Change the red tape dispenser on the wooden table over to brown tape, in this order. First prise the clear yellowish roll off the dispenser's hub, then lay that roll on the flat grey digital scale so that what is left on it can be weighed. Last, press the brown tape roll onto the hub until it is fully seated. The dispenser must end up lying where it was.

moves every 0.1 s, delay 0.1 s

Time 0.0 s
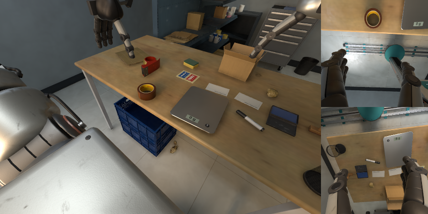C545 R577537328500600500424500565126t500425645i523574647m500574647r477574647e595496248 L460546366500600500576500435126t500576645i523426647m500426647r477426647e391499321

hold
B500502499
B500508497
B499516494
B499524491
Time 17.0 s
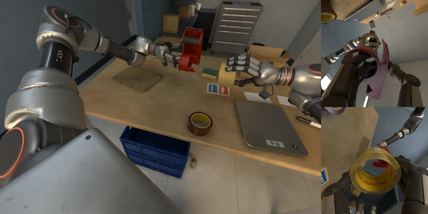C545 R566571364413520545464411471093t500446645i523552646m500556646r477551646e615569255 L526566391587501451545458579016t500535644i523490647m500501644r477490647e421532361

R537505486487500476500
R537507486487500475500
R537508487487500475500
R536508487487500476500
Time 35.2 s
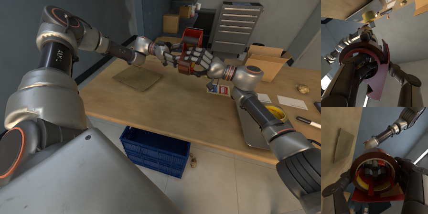C545 R528569383411498546481410460097t500443645i523553646m500558647r477554646e583581273 L526566391587501451545458579016t500536644i523491646m500502644r477491647e422532361

hold
R500500499t500535498i500479500m500482501r500481500
Rt500512501i500493501m500494501r500493501
Rt500499500i500501500m500501500r500501500
Rt500499500i500501500m500501500r500501500
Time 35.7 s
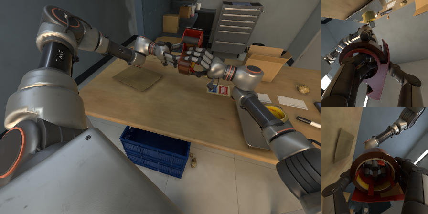C545 R528569382411499545481410460099t500442644i523554647m500559647r477554647e583581273 L526566391587501451545458579016t500536644i523491646m500502644r477491647e422532361

Rt500499500i500502500m500502500r500502500
Rt500499500i500502500m500502500r500502500
Rt500498500i500504500m500504500r500504500
Rt500498500i500503500m500502500r500503500
R501500499t500496500i500504500r500503500
R508500496t500492500i500508500m500506500r500507500
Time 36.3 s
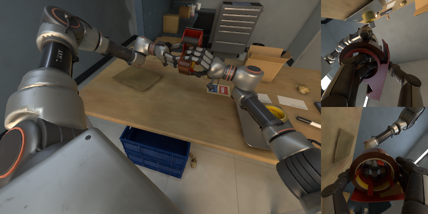C545 R528569382411499545481410460107t500438644i523557647m500563647r477558647e583581273 L526566391587501451545458579016t500535644i523491646m500502644r477491647e422532361

R516500492t500491501i500511500m500509500r500510500 L499499500
R524500488m500506500 L493499504
R530500484m500501500 L486500508501500500500
R536499481t500499500m500498500 L483505511505500503500
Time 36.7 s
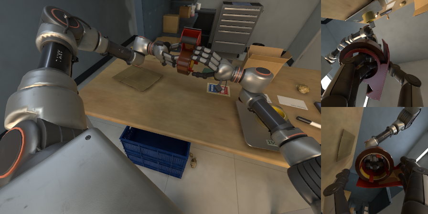C545 R537569378411499546481410460124t500429645i523569647m500571647r477568647e589582270 L523566392587502451545457579016t500535644i523491646m500502644r477491647e421533361

R540496479t500501500 L484510513510501506500
R541490479 L490511511515502510500
R538484481 L496511509519503512500m500517489r500524487
R530479484 L499512507521504513500
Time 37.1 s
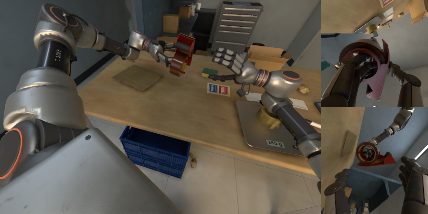C545 R554566369411499546481410460121t500430645i523569647m500569647r477569647e603583261 L518571397585520452551449569016t500535644i523491646m500502644r477491647e421531360

R522477488 L499513506522505514500
R515480492 L499512506522506514500
R511485495 L500512505521507515500
R506492497 L501513505521508515500
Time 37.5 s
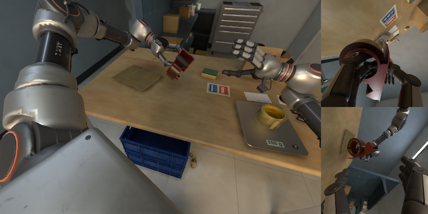C545 R563558365411499546481410460121t500430645i523569647m500569647r477569647e610579257 L517577400576549456565442549016t500535644i523491646m500502644r477491647e426524360

R502497499 L502513505520509515500
L502513505519510516500
L502513504518510516500
L502513504518511517500
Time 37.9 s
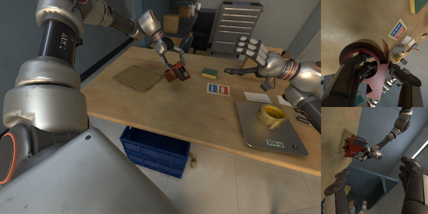C545 R564556364411499545481410460121t500430645i523569647m500569647r477569647e611578257 L517584403555576467583449521016t500535644i523491646m500502644r477491647e435515358

L503513503517512517500e526489498
L504513503516513518500e524497501
L503515504515513518500e526499501
L503516504513513518500e528501501
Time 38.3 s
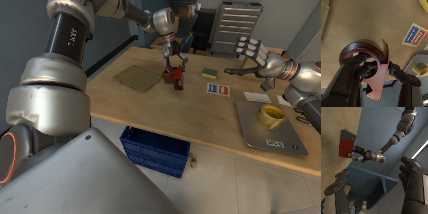C545 R564556364411499545481410460121t500430645i523569647m500569647r477569647e611578257 L518592405524596485596474490016t500535644i523491646m500502644r477491647e446510358

L504517503511512517500e528505502
L505521504508509513500t500460485i500523488e524511504
L504524505505506509500e517517507
L502522506e510516507
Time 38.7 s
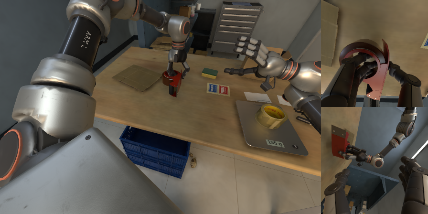C545 R564556364411498545481410460121t500430645i523569647m500569647r477569647e610578257 L519600407503600497596497473016t500535644i523491646m500502644r477491647e457513359

R499500500 L501518505501501501500e506512505
L500509502
hold
hold
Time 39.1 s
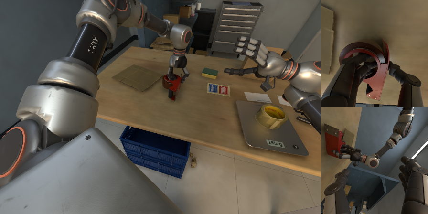C545 R564556364411499545481410460121t500430645i523569647m500569647r477569647e611578257 L520608409499600499595501470016t500535644i523491646m500502644r477491647e460518361

hold
hold
L500501500
L500503499e499506503
L501504499e497507503
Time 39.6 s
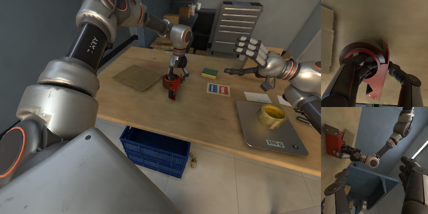C545 R564556364411499545481410460121t500430645i523569647m500569647r477569647e611578257 L520608409499600499596501470016t500535644i523491646m500502644r477491647e460518361

L500505500e498507503
L500504500
L499504500
L500499500
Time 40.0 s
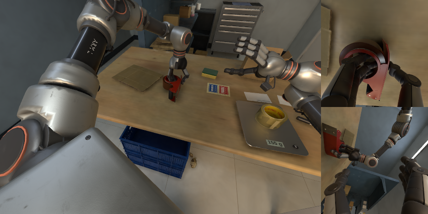C545 R564556364411499545481410460121t500430645i523569647m500569647r477569647e611578257 L520610409499600499596501470016t500535644i523491646m500502644r477491647e459521362

hold
hold
hold
hold
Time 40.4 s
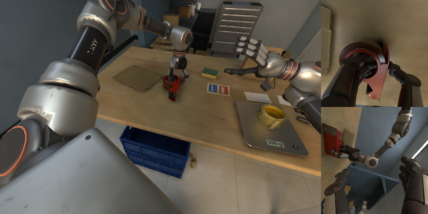C545 R564556364411499545481410460121t500430645i523569647m500569647r477569647e611578257 L520610409499600499596501470016t500535644i523491646m500502644r477491647e459521362

hold
L500500500t500478495i500512495m500509495r500513494
Lt500501500i500501500m500501500r500501500
Li500499500m500499500r500499500
Lt500501500i500498500m500498500r500498500
Lt500501500i500498500m500498500r500498500
Lt500502500i500497500m500497500r500497500
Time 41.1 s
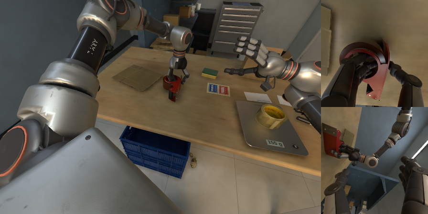C545 R564556364411499545481410460121t500430645i523569647m500569647r477569647e611578257 L520610409499600499596501470021t500538644i523489647m500500644r477489647e459521362

Lt500508500i500486500m500485501r500486499
Lt500510500i500475499m500478501r500476498
Lt500507501i500475499m500477502r500475498
Lt500502500i500484499m500479501r500485499
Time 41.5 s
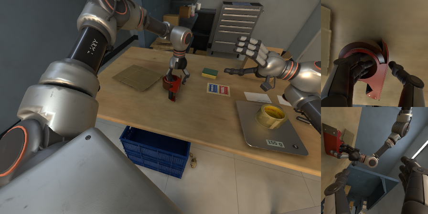C545 R564556364411499545481410460121t500430645i523569647m500569647r477569647e611578257 L520610409499600499596501470043t500545644i523473646m500484645r477474646e459521362

Lt500498501i500492500r500493501
L501500499t500496500i500497500
L502499499t500496500i500499500m500497500r500499501
L503499499t500495500i500503500r500501500
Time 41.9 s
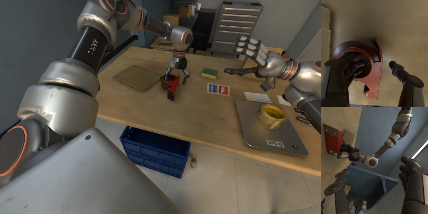C545 R564556364411499545481410460121t500430645i523569647m500569647r477569647e611578257 L520610409499600499596501470059t500545645i523462646m500468646r477463647e460521362

L503500499t500495500i500505500r500503500
L504500499t500495500r500504500
L504500499t500495500
L504500499500500499500t500495500
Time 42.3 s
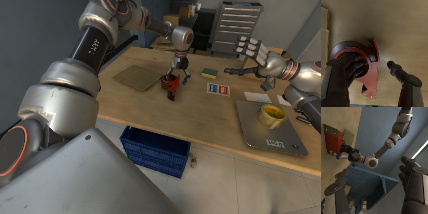C545 R564556364411499545481410460121t500430645i523569647m500569647r477569647e611578257 L522609409499600499596501470054t500540645i523466646m500468646r477465647e461521362

L504500498t500496500r500502500
L503500498i500501501r500503500
L502500499501500500500
L502499500i500502501
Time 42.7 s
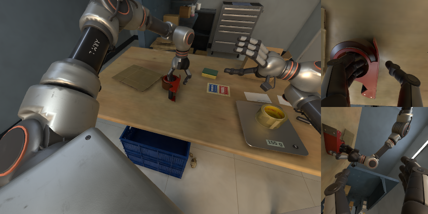C545 R564556364411499545481410460121t500430645i523569647m500569647r477569647e611578257 L523609408499600499596500470050t500536645i523466646m500468646r477466647e461521362

L502496500
L501491500r500502500
L500485500
L500479499
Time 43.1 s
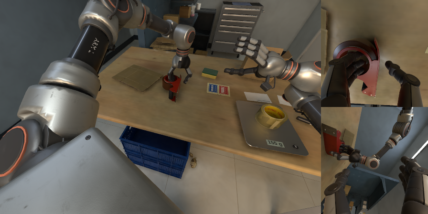C545 R564556364411499545481410460121t500430645i523569647m500569647r477569647e611578257 L524607408499600500596500470050t500535645i523467647m500468646r477467647e461519361

L499474499
L498471499i500500499r500499500e491492497
L496472498e489495499
L495475499i500499500
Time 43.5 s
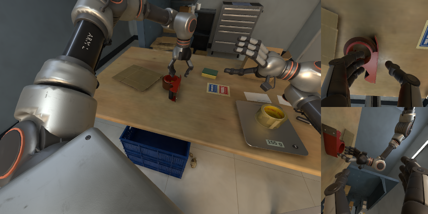C545 R564556364411498545481410460121t500430645i523569647m500569647r477569647e610578257 L523597408500600500595500470050t500535645i523468647m500468646r477468647e459515360

L496479498i500499500
L497483498
L498490499
L499496500
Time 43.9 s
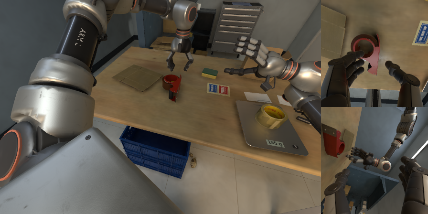C545 R564556364411498545481410460121t500430645i523569647m500569647r477569647e611578257 L521586407500600500596500470050t500535645i523467647m500468646r477467647e456512359

hold
hold
hold
hold
